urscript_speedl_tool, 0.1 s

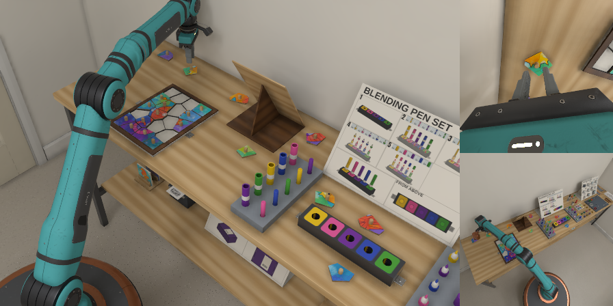R -158 1029 1600, 0 100 0, -20 0 -98, 27. Base. Camera 1092, 0 69 72, 100 1 0

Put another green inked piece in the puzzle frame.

speedl(in_tool([0.005, -0.002, 0.095, 0.00, 0.00, 0.00]), a=5)
rq_move(193)
set_base([0.000, 0.000, 0.00])
